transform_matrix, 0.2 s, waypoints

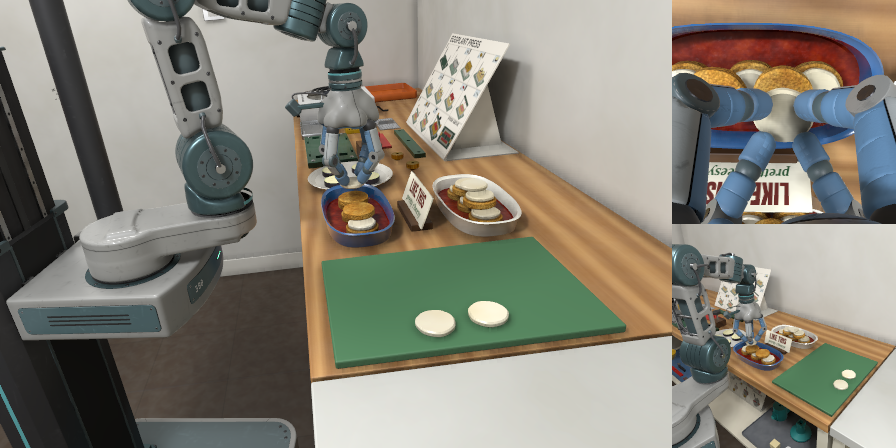R 439 168 87, 0 0 -100, 56 83 0, 29, tips 0 -25 156, 24 0 156, 0 23 156, -23 0 156. Base. Camera 497 -712 390, -10 90 -42, 99 7 -8
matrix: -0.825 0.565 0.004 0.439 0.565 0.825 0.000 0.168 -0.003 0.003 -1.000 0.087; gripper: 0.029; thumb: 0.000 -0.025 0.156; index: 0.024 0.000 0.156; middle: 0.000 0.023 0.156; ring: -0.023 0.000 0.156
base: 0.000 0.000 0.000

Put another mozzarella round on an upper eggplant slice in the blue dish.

matrix: -0.826 0.564 0.003 0.439 0.564 0.826 -0.006 0.168 -0.006 -0.003 -1.000 0.065; gripper: 0.014; thumb: 0.000 -0.021 0.155; index: 0.015 0.000 0.153; middle: 0.000 0.015 0.153; ring: -0.014 0.000 0.153
base: 0.000 0.000 -0.001
